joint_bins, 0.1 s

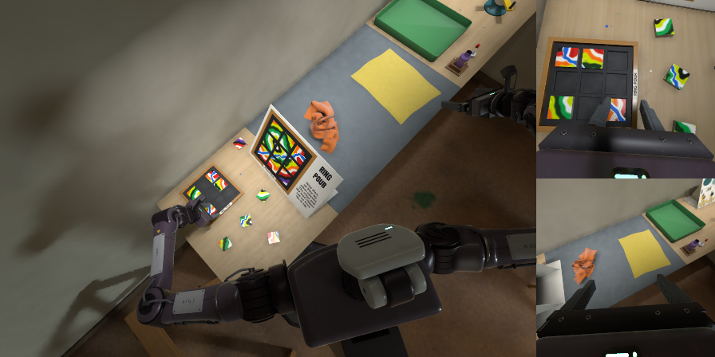R joints 46 112 -39 102 -51 19 -86, 486 -545 442, 68 6 -73, 11 -99 2, 110. L joints 5 70 -26 87 -56 6 -154, 429 384 63, 22 -41 -88, -88 -47 0, 51. Torso joints 879. Base. Camera 107 155 1251, 32 -3 -95, -24 -97 -5

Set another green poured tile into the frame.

128 128 128 128 128 128 128 255 117 137 130 147 135 127 134 149 128 128 128 128
